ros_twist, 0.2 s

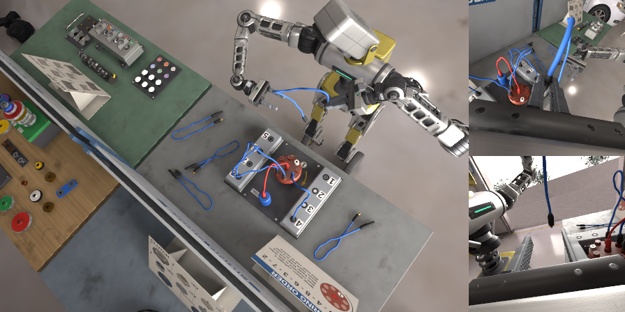R 342 -161 297, -14 99 -3, 99 14 -5, 51. L 337 70 516, 48 -72 -51, -84 -55 0, 11. Base. Camera 874 318 1539, -17 -35 -92, -65 74 -16

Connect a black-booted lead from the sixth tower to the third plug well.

right_twist: {linear: {x: -0.013, y: 0.179, z: -0.010}, angular: {x: -0.45, y: 0.21, z: -0.14}}
right_gripper: {position: 0.051}
left_twist: {linear: {x: 0.000, y: 0.000, z: 0.000}, angular: {x: 0.00, y: 0.00, z: 0.00}}
left_gripper: {position: 0.000}
cmd_vel: {linear: {x: 0.000, y: 0.000}, angular: {z: 0.00}}
